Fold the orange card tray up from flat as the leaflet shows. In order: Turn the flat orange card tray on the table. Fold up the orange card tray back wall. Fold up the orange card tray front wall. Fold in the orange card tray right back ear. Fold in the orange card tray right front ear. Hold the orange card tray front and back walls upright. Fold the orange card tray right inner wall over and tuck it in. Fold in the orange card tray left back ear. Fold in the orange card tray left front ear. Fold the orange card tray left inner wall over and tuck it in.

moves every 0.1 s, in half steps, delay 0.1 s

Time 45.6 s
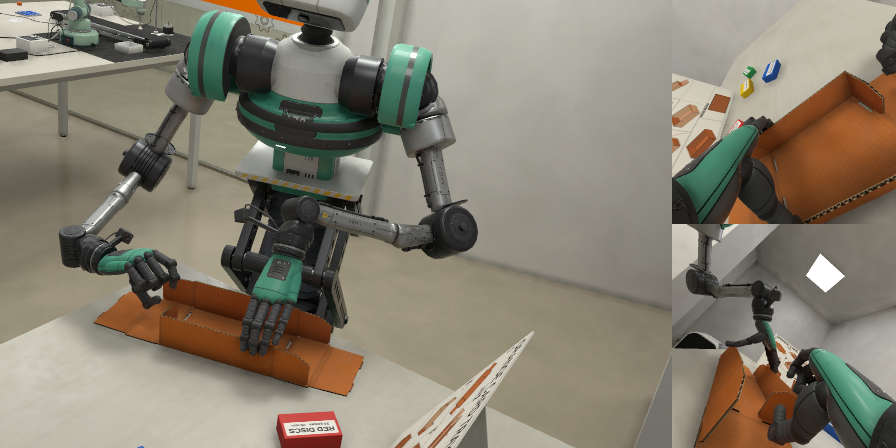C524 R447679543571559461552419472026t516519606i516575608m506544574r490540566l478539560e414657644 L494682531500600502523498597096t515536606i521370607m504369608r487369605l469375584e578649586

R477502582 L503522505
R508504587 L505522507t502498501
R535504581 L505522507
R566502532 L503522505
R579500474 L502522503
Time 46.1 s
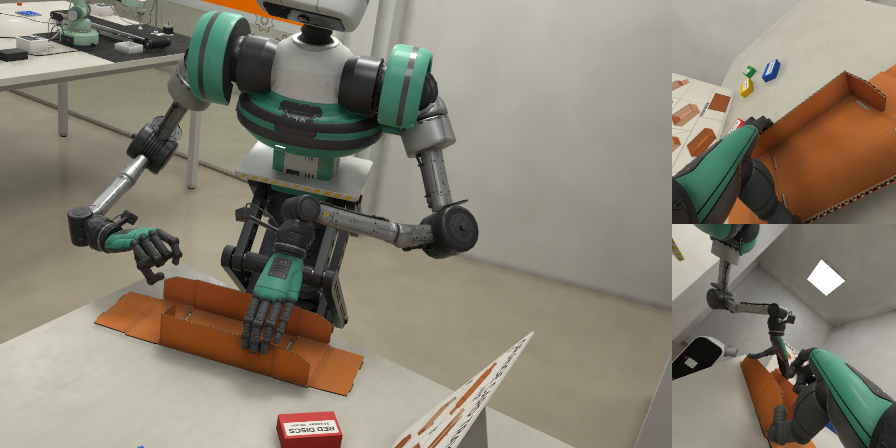C524 R447679565570559461552419472026t516519606i516575608m506544574r490540566l478539560e413654666 L494682532500600502523498597096t515537605i521370606m504369608r487369605l469375584e578649587

R544502437502490499500 Lt502497503
R503502424500482500500e483506399 L503522500i500503502
R503500424500480500500
R528500429500482500500 Li500503503
R558500450500484500500
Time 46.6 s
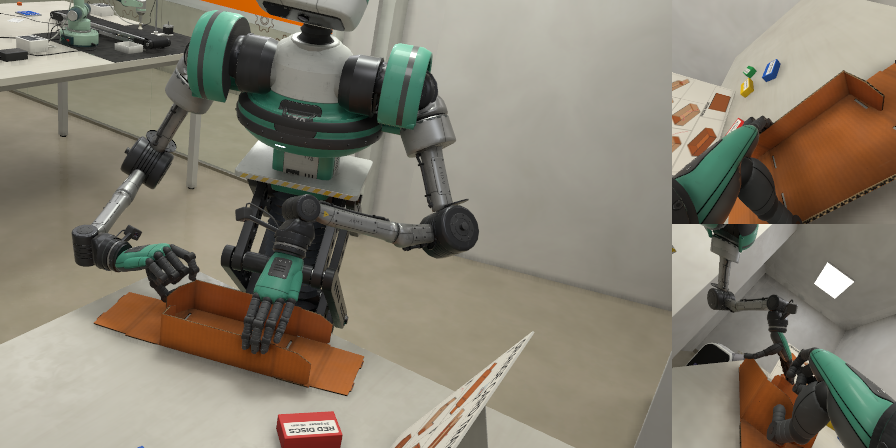C524 R456680549575559470554419478026t517519606i516575608m506544574r490540566l478539560e414657649 L494682532500600502523498597096t515537606i521369606m504369608r487369604l469375584e579649587

R573498476500484500500
R573500510501488502500 Lt502497502i500504503
R565500533 Li500505503
R540500528500498500500
R507500507500500500500 Lt502496503
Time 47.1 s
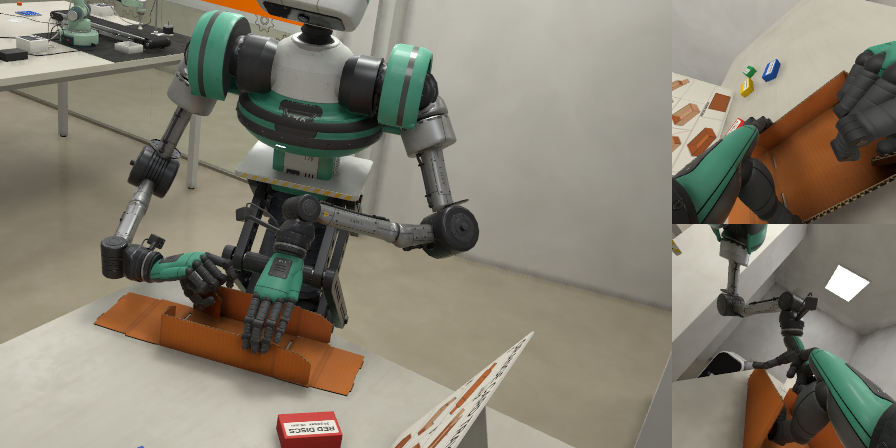C524 R474679549578559479557419484026t516519606i516575608m506544574r490540566l478539560e419659641 L494682532500600502523498597096t515537605i521369606m504369608r487369604l469375584e579649587

R463500479502506510500 L500522500
R426500461506512523500 L500522497i501505503
R414500465511512529500i500499500e442472487 L500522497i501505504
R418504477513510532500t501502500i500498500 L500522497
R420506487513510532500t501503499i501497499m500500499r500500499 L500522497t501496504
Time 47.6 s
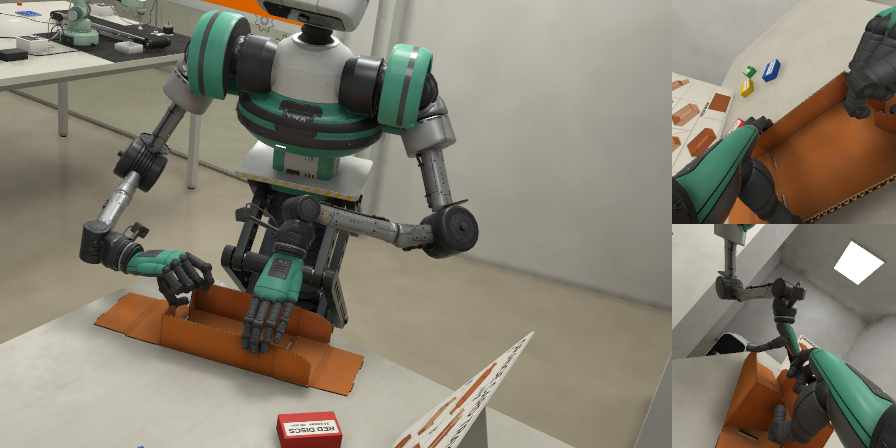C524 R462680544567570477566429477026t516519606i516575608m506544574r490540566l478539560e412656639 L494682532500600502523498597096t515537605i521371607m504369608r487369605l469375584e578649587

R422508494513510532500t500502500i500498500m501500500r501500500 L500522497
R426512498514508534500t500502500i500497500m500500499r500500499 L500522497
R428514502515508536500t501506499i501494498m500500497r500500498l501500498 L501522494i500502501
R432520504515508536500t500499500i500499500m499500500r499500500l501500500 Lt502496503i501501500
R437528505516508533500t500499500i499502500m500500501r500500501 L502522496
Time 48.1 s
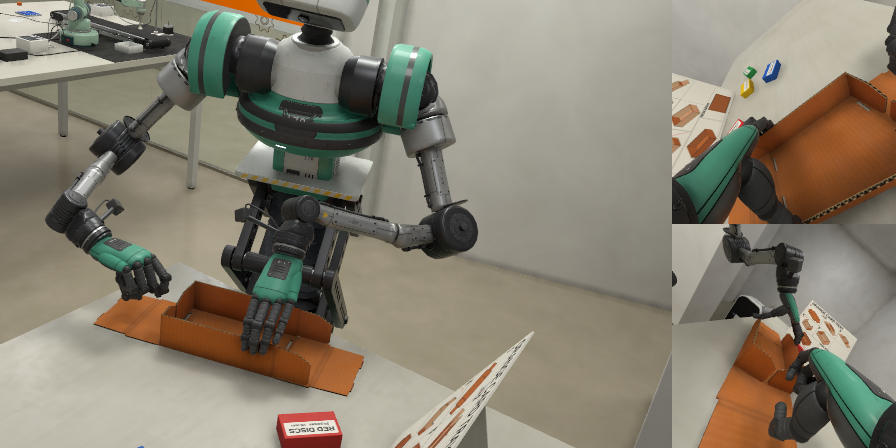C524 R438683543536592484583460462018t517524606i517569606m506544572r490540565l479539559e399647640 L494682531500600502523498597096t515536606i521373609m504369608r487369605l469375584e578649586

R440534505516510533500i499504502l500500501 L501522494i501500500
R444536507516510530500 L500522493i500499500
R466522504511504519500
Li500499499
R499502496
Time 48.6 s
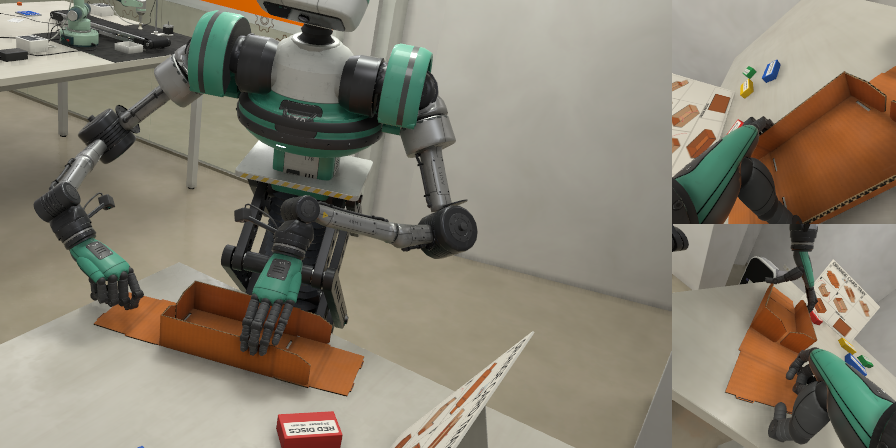C524 R424690546513599493587486453022t516521606i516573608m506544574r490540566l479539560e393641640 L494682531500600502524498597096t515537606i521371608m504369608r487369605l469375584e578649586

R500502497500500500500
hold
R500508500501502502500
R498516504 L501524494
R497522507502502503500 L501526494491498501500i500501501
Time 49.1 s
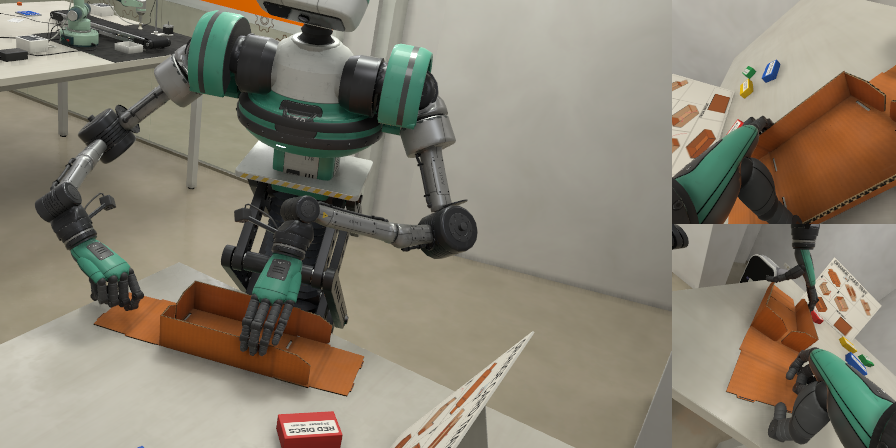C524 R424691546512599494587487452022t516521606i516573608m506544574r490540566l479539560e393641640 L494682531500600502524498597096t515537606i521370607m504369608r487369605l469375584e578649586

R497522507503504505500 L501528494t501495504
R501518504 L501530494491500501500
Lt502495504
R507508495t501499501 L503530493490498500500i501501501
R514508492
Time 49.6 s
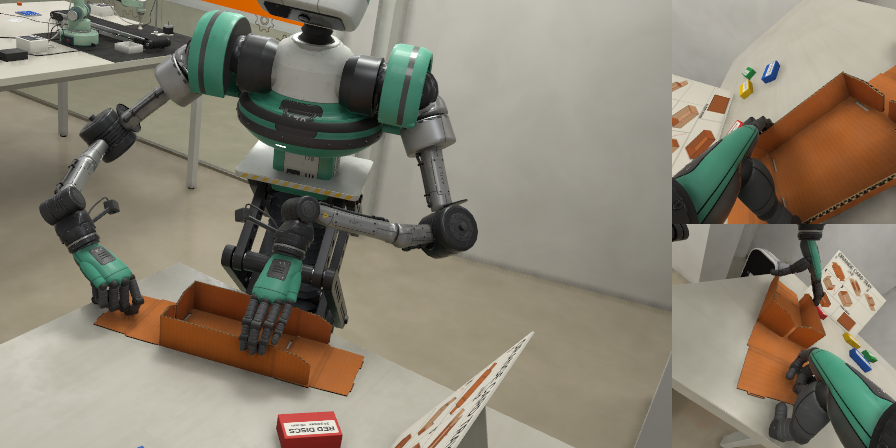C524 R424694548509599494586489451022t516522605i516573608m506544574r490540566l479539560e393642641 L493682531500600502524498597096t515537606i521370607m504369608r487369605l469375584e578649586

R519508492
R521508492
R521508492t502500501
R520510493t502502501 Lt503494504
hold
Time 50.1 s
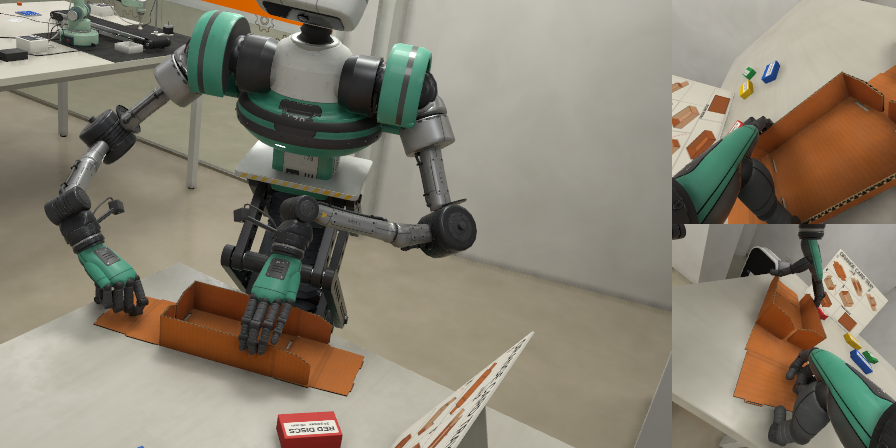C524 R426694547508600495586490451025t515518607i516573608m506544574r490540566l479539560e394642641 L493682531500600501524499597096t514537606i521370607m504369608r487369605l469375584e577649586

Rt503505500 Lt504494505
Rt503506499
R514510495t503507499 Lt505494505
R515506494t504508498 Lt505494505
R515498494t504509498
R514488495498502494500t504510498
R515476494496502491500t504511497 Li500502501
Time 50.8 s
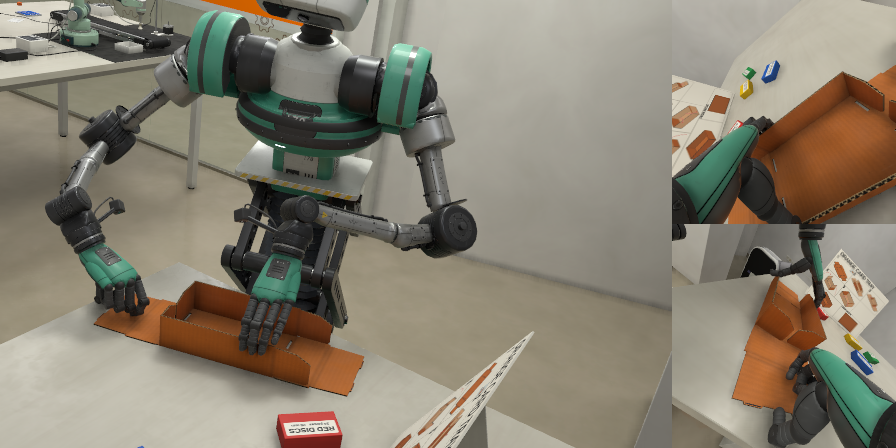C524 R427694547508600495587491451027t515516608i516573608m506544574r490540566l479539560e394642640 L493682531500600501524498597096t515537606i521370607m504369608r487369605l469375584e578649586

R518470495494500487500t505512496 Lt505493506
R520468493491500484500t503508497
R513470494492502481500t499498500
R514472492489500478500t497495502
R518474490488500479500 Lt503493505i499501501
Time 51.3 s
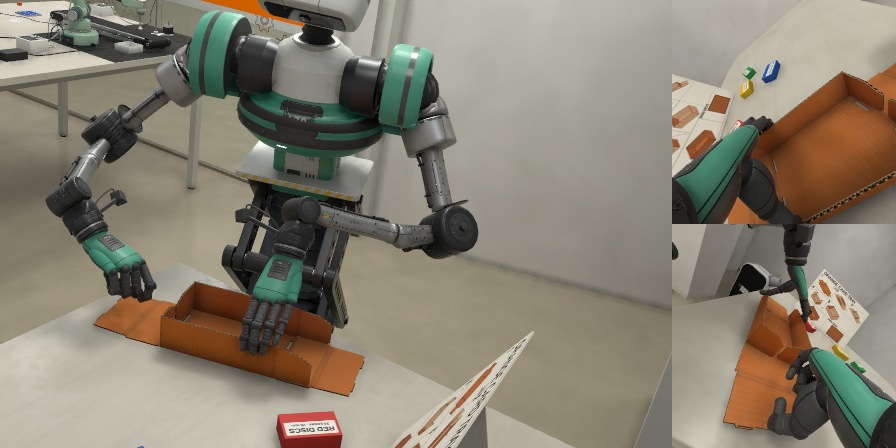C524 R431686546520597488584477451017t519526605i516573608m506544574r490540566l479539560e394642643 L494682531500600502524498597096t516537606i522371607m504369608r487369605l469375584e578649586

R510474493488500479500t498494501i499503500 L502528496t503493505
R494472495491500480500i500503499 L502526496t503493505
R477482502491500480500t499495500i499504499 L502524496
R467498509488500479500t500496501i500504500 L502522496
R464514515487500478500t499495503i499505503 L502520496t502493506
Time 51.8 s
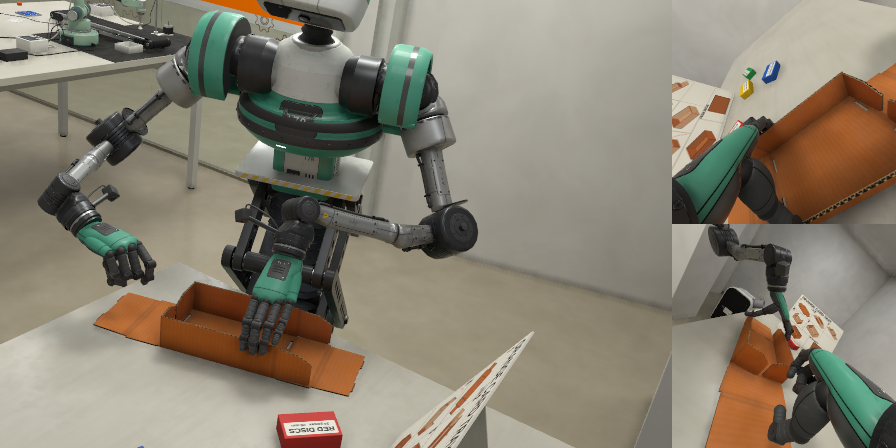C524 R432678545538590478578456455027t516518607i516576607m506544574r490540566l479539560e396645646 L494682531500600501524499597096t516537606i521371607m504369608r487369605l469375584e578649586

R471524518488500476500t499495504i499505506 L499518496
R483534517491500480500t499496504e518516512 L499516496i499500500
R498540514490500482500t500495507i500504507e522516507 L501514494t503493505
R522530507492500486500t500496506i500504506
R547512497497500492500t500497506 L502514496
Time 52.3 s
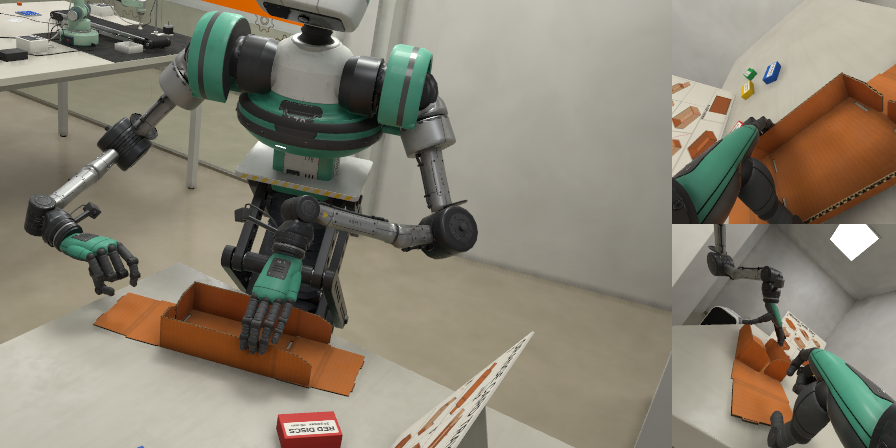C524 R427684550555577468567437462037t515511612i515583614m506544574r490540566l479539560e401649651 L494681531500600500524500597096t515536607i521370607m504369608r487369605l469375584e578649586

R558498491t500498503 L503514498494498502500
R556490490502500503500t499499501 Li500501501
R545480491507500510500t500499500 Lt501493505
R531470493510500518500
R521460495509500516500 Li500501500
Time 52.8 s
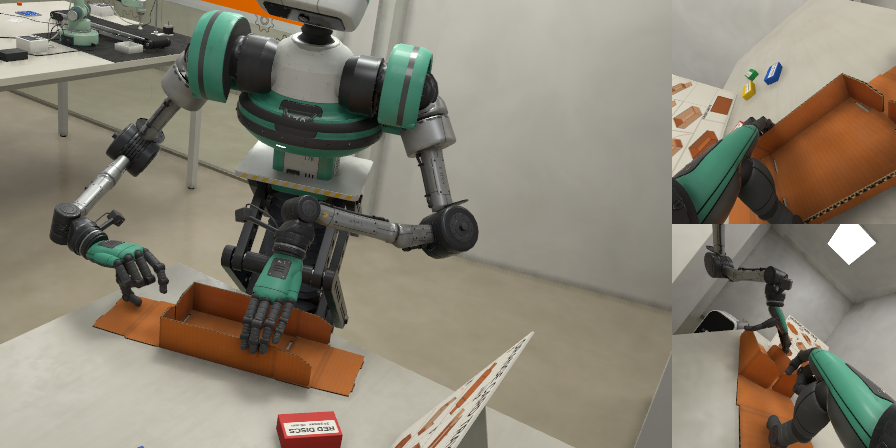C524 R440683549555578469567437461042t515508618i515586619m506544574r490540566l479539560e404651652 L494681530499600500524501597096t516536606i521370607m504369608r487369605l469375584e578649587

R514450495506500508500
R514444492498500497500 L500518497
R520440486489500481500 L500524497t500493505
R523448481485500472500 L502528499i501500501
R524462476483500468500e532526487 L503532498
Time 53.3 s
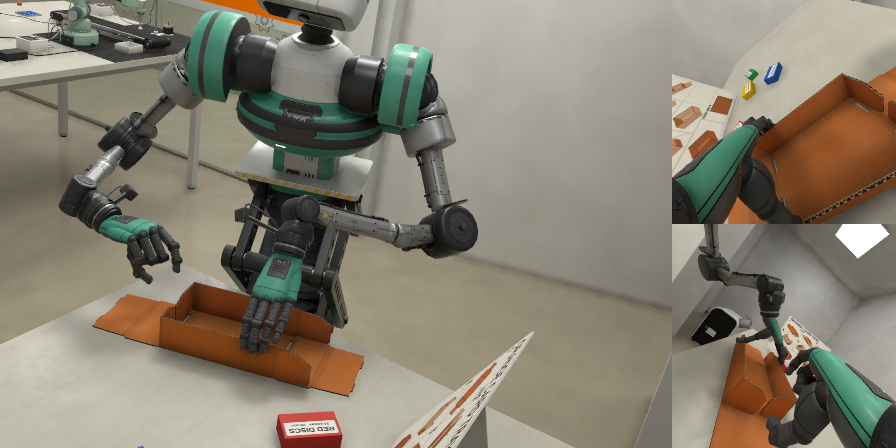C524 R445669547553579469568438461043t515507618i515586619m506544574r490540566l479539560e401649651 L493681530499600500523501597096t515536606i521370607m504369608r487369605l469375584e578649587

R528476470483500468500t500503500i500498500 Li501501501
R530488467484500470500t500507500i500493500m500500499r500500498l500500499 L503532498
R529496468484500474500t500504494i500496494m500500501r499500500l501500500 Lt502493504
R524504471488500479500t501508499i501492499m500500499r500500499l500500499 Li500502501
R516510477492500486500t500497498i500503497m500500501r500500501l500500501 Lt502493505
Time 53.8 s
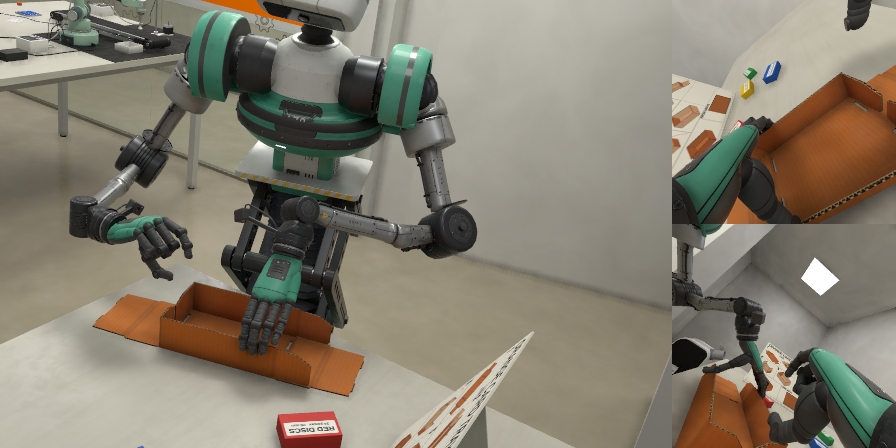C524 R453661540572555458548417473035t515513617i515581617m506544574r490540565l479539559e412656645 L493682531500600501524499597096t515537606i521369606m504369608r487369605l469375584e578649586

R509514484497500492500t500502494i500499495
R502514489498500497500t500504498i500496498m500500499r500500499l500500499 Lt502492506i500502502
R499514491499500498500t500499497i500501497m500500501r500500501l501500500
R498510494t501502495i501498495m500500501
Rm500500501r500500501l500500501
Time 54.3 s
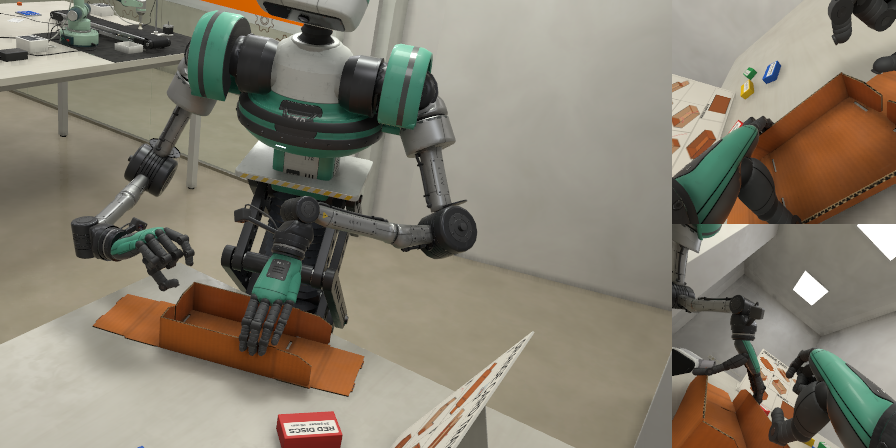C524 R456664536576547456541412477030t515516612i515577613m506544574r490540565l478539559e418659641 L493682531500600501524499597096t515537606i521370606m504369608r487369605l469375584e578649586

R499502496500500500500 Li500503502
Rt500508497i501492497m500500498r500500498l500500499 Lt503492506
Rt500500499i500500501m500500499r500500499l501500500
Rt500499500i500501501r500500501
Rm500500501r500500501
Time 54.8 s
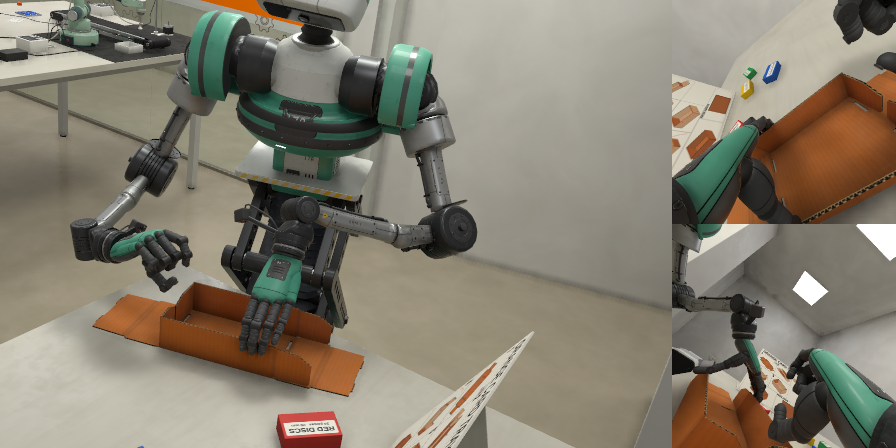C524 R456664536576547456541412477022t516521606i517572606m506544574r490540565l479539559e418659641 L493682531500600501524499597096t515537606i521370607m504369608r487369605l469375584e578649586

R498504494
hold
Lt503492506
hold
hold
R475512503511500516500t500501500
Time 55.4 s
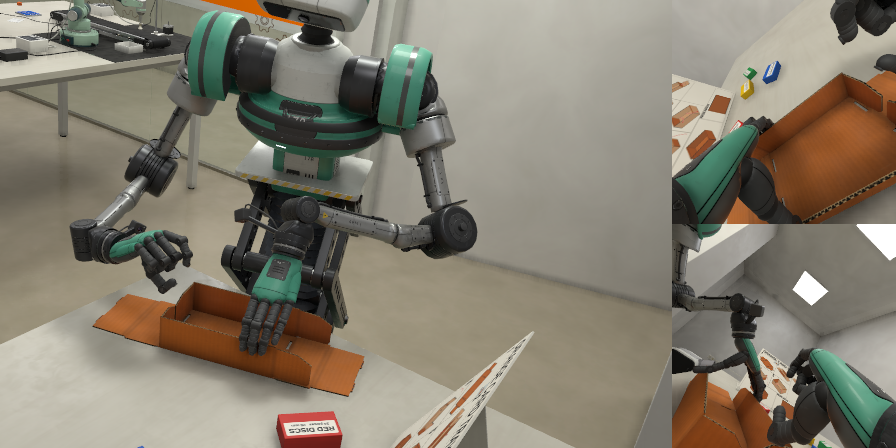C524 R456665536576547456541412477027t516518606i516576608m506544574r490540566l479539560e418659641 L493682531499600501524499597096t515537606i521370607m504369608r487369605l469375584e578649586

R452524512522500536500t500502500i500498500
R440530515525498543500t500503500i500497499m500500499r500500499l500500499
R440534515525498543500t500502500i500498500m499500500r500501500l499500500
R443536513524498542500t500503499i500497499m500500499r500500499l500500499
R448542512525500543500t500501500i500499500m500500501r500500501l500500501e444456500
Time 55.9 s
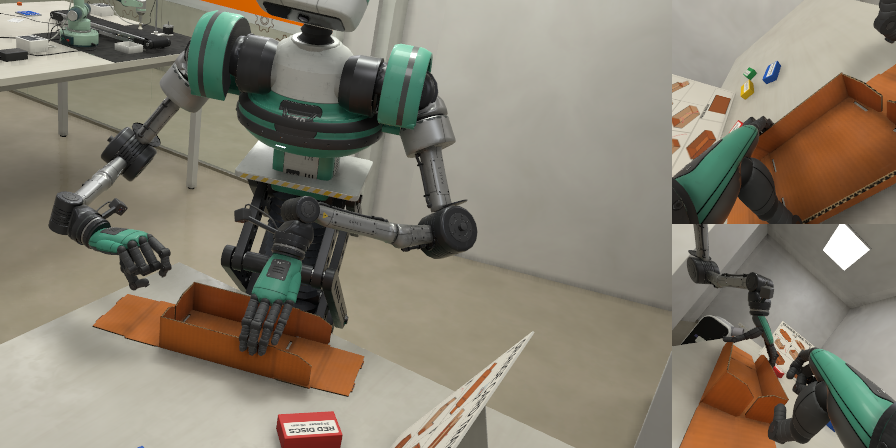C524 R443672540559574467564433464024t516520606i516574607m506544574r490540566l479539559e404652643 L493682531500600501524499597096t515537606i521370607m504369608r487369605l469375584e578649586

R449548511524500544500i500498500m501500500r499500500l501500500 Lt502491506
R449554511524500544500t501503500i501496499m500500497r500500498l500501498
R448558510525500543500t501500500i500500501m500499500r500501500l500501500
R451556507523500540500m500500501r500500501
R471534503514500524500t500498500l500500501 Li500502501
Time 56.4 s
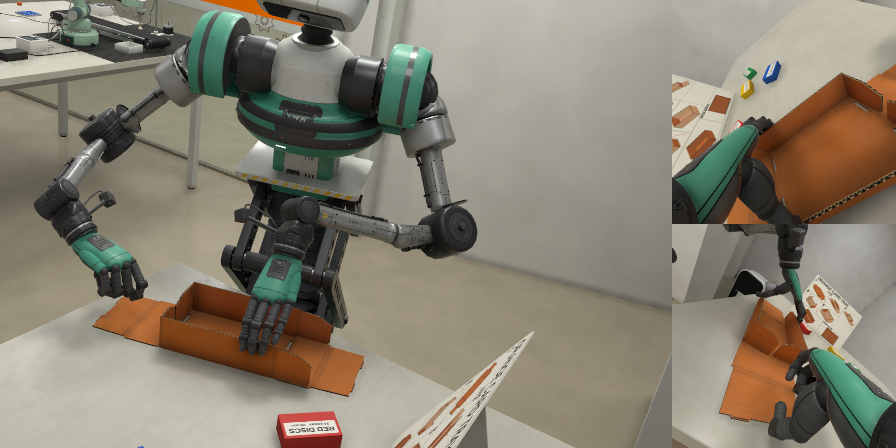C524 R426687545519597489585478452020t517522606i517571607m506543573r490541565l479540559e393642641 L493682531500600501524499597096t515537606i521370607m504369608r487369605l469375584e578649586

R490512500i500501500
R499502498501500502500
hold
R500504497
R500512497501500502500
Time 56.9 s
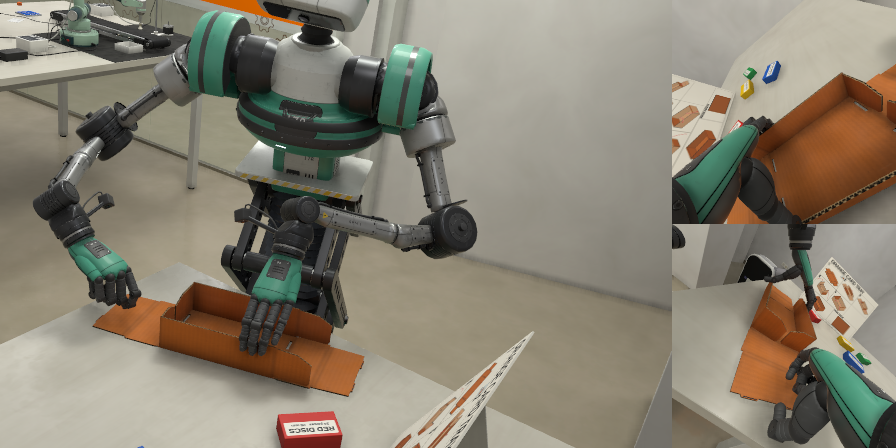C524 R423690546512599493586486451022t517521606i517572608m506544574r490540566l478540559e392640640 L493682531500600501524499597096t515537606i521371607m504369608r487369605l469375584e578649586

R500518497502500503500
R498522497502500503500
R498522497502500503500
R500514497502500503500
R505506497
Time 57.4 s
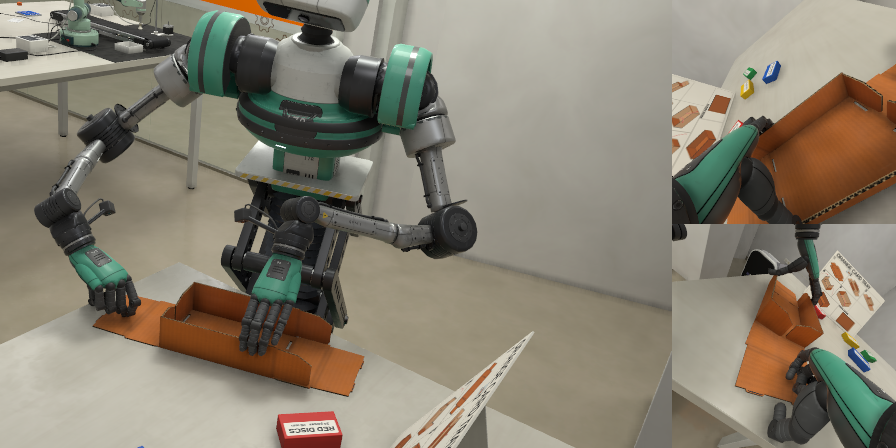C524 R423694546509599494587489451022t517521606i517572608m506544574r490540566l478540559e393641639 L493682531500600501524499597096t515537606i521371607m504369608r487369605l469375584e578649586

R511506495t500500501 Lt503490507i500501501
R516506491
R519506492
R519506492
R518506495t500501501
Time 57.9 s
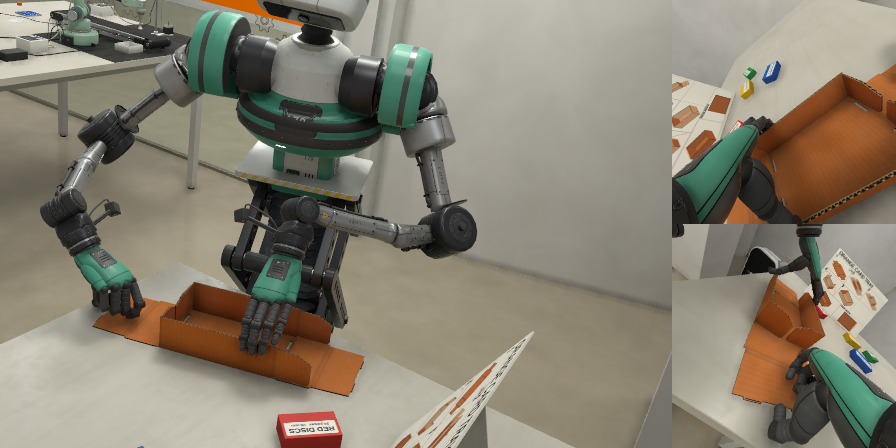C524 R425694545508600495587490451024t516520606i517572608m506544574r490540566l478540559e393641638 L493682531500600501524499597096t515537606i521370607m504369608r487369605l469375584e578649586

hold
Rt501504500
hold
R511508495t502505499
R511504495t502506499 Lt504490507
R514496495t502507498
R515484494498500494500t502508498
